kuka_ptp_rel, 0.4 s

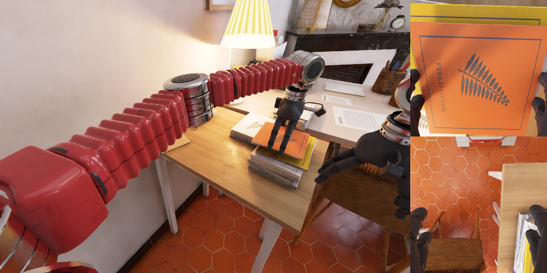R joints 92 21 -70 91 84 -107 -23, 543 -67 135, 0 0 -100, 0 100 0, 126, tips 18 -74 147, 18 74 147, -18 74 147, -18 -74 147. L joints 97 14 -80 49 -97 96 -142, 693 142 98, 0 0 -100, -100 -6 0, 126, tips 18 81 142, 18 -81 143, -18 -81 143, -18 81 142. Torso joints 326. Camera 130 51 475, 64 48 -59, 60 -80 0

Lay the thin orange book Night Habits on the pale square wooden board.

R: PTP_REL {A1 -0.03, A2 0.10, A3 0.03, A4 0.10, A5 0.02, A6 0.01, A7 0.00}
L: PTP_REL {A1 -0.81, A2 12.23, A3 0.99, A4 13.26, A5 0.59, A6 1.39, A7 15.61}
